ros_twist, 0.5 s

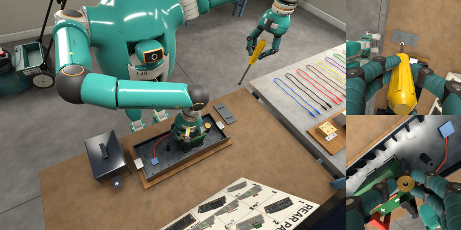R 478 -17 151, -1 -2 -100, -55 -84 3, 16, tips 0 -16 144, 12 17 147, -12 16 145. L 391 318 364, 0 0 -100, 99 16 0, 13, tips 0 16 145, 12 -12 145, -12 -16 146. Base. Camera 704 -227 742, -46 31 -83, 47 88 6

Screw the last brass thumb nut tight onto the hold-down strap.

right_twist: {linear: {x: 0.002, y: -0.004, z: 0.001}, angular: {x: 0.00, y: 0.00, z: -1.41}}
right_gripper: {position: 0.000}
right_thumb: {thumb_x: 0.000, thumb_y: 0.009, thumb_z: -0.005}
right_index: {index_x: 0.000, index_y: -0.010, index_z: -0.005}
right_middle: {middle_x: 0.000, middle_y: -0.007, middle_z: -0.003}
left_twist: {linear: {x: 0.000, y: 0.000, z: 0.000}, angular: {x: 0.00, y: 0.00, z: 0.00}}
left_gripper: {position: 0.000}
left_thumb: {thumb_x: 0.000, thumb_y: 0.000, thumb_z: 0.000}
left_index: {index_x: 0.000, index_y: 0.000, index_z: 0.000}
left_middle: {middle_x: 0.000, middle_y: 0.000, middle_z: 0.000}
cmd_vel: {linear: {x: 0.000, y: 0.000}, angular: {z: 0.000}}
